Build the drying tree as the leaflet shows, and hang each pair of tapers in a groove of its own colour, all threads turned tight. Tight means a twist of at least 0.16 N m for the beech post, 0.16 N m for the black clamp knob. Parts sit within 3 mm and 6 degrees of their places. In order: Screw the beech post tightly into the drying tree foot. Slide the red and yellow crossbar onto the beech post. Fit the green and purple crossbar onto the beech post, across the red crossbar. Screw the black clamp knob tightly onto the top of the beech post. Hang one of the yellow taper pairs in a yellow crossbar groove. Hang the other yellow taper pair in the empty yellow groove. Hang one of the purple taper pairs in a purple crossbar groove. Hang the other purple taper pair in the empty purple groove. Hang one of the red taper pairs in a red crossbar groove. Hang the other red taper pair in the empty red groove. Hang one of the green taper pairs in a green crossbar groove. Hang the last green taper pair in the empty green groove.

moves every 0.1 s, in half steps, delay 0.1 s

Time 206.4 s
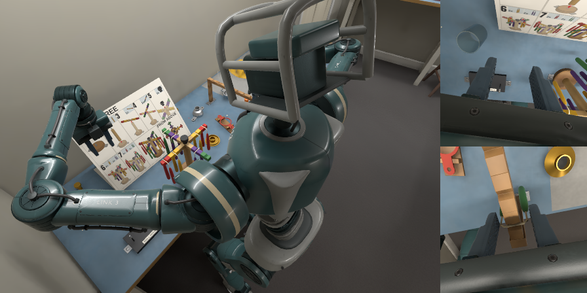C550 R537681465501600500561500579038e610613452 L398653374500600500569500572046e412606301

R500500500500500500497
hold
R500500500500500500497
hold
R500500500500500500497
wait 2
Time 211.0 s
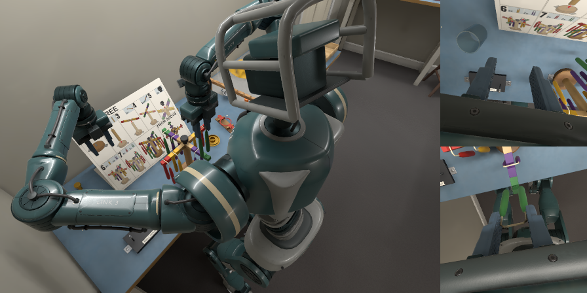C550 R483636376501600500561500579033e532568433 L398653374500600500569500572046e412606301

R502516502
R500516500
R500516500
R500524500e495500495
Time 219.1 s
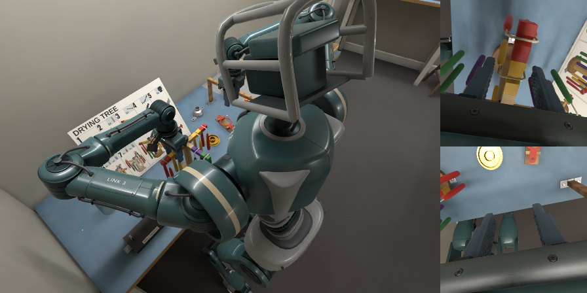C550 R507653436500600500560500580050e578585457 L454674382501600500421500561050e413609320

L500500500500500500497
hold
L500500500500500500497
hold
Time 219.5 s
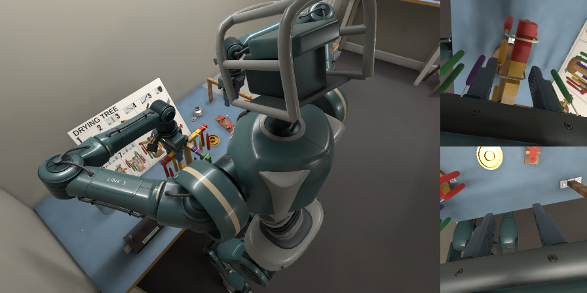C550 R507653436500600500560500580050e578585457 L454674382501600500421500561044e413609320

L500500500500500500497
hold
L500500500500500500497
hold
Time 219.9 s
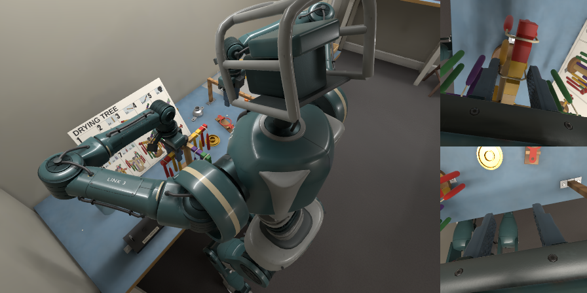C550 R507653436500600500560500580050e578585457 L454674382501600500421500561038e413609320

L500500500500500500497
hold
L500500500500500500516
hold
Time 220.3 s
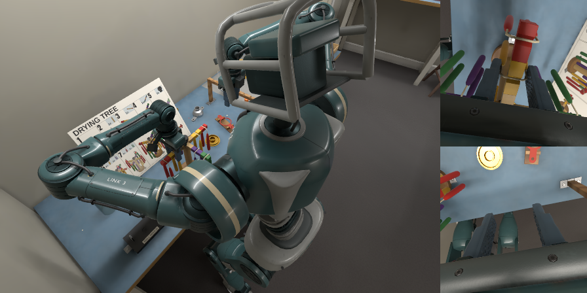C550 R507653436500600500560500580050e578585457 L454674382501600500421500561034e413609320

hold
hold
hold
hold
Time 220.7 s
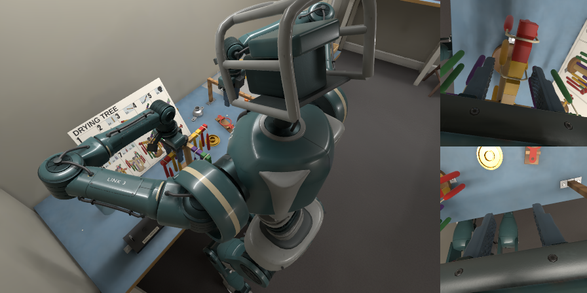C550 R507653436500600500560500580050e578585457 L454674382501600500421500561050e413609320

L500474500
L496448499
L478428499
L455422500
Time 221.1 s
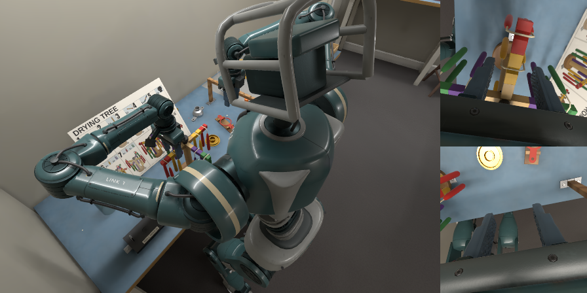C550 R507653436500600500560500580050e578585457 L453666382500600500421500561050e413606319

L426442499
L404470498
R500500500 L391484500e498500465
L389488499e500498475
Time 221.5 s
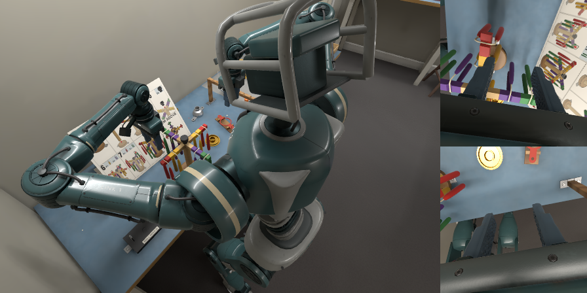C550 R507653436500600500560500580050e578585457 L436656382501600500421500561050e412603311

L391488500
L395490501
L412492500
L436494500
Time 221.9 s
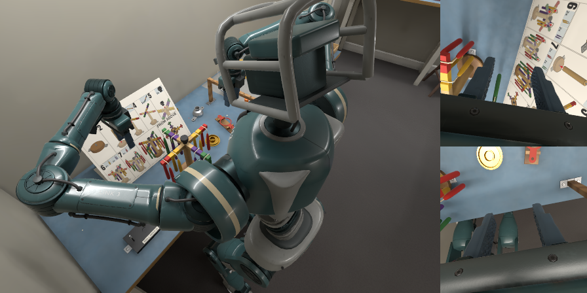C550 R507653436500600500560500580050e579585457 L413653382501600500421500561050e412604307

L467496501
hold
hold
L500500500
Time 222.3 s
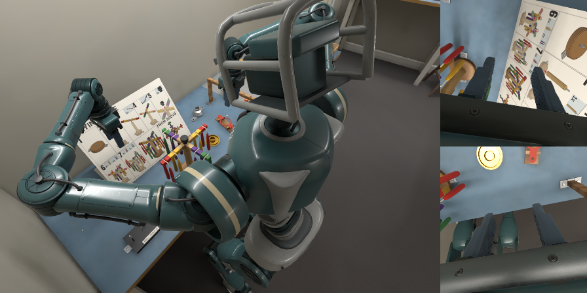C550 R507653436500600500560500580050e579585457 L406653382500600500421500561050e412604308

hold
hold
hold
hold
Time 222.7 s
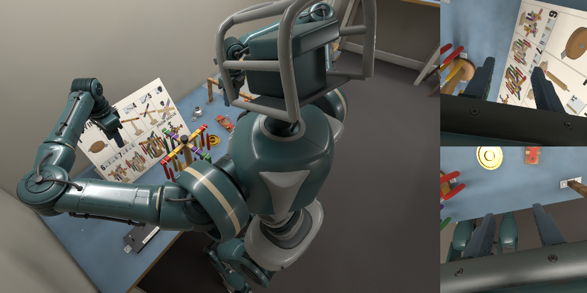C550 R507653436500600500560500580050e579585457 L406653382500600500421500561050e412604307

hold
hold
hold
hold
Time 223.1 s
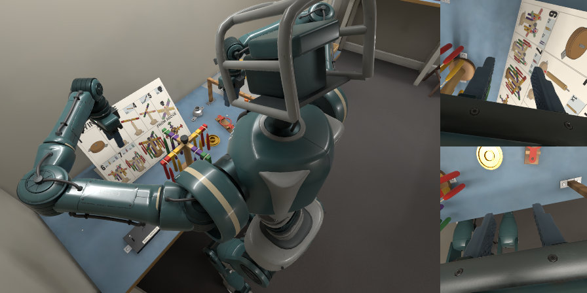C550 R507653436500600500560500580050e579585457 L406653382500600500421500561050e412604307

done
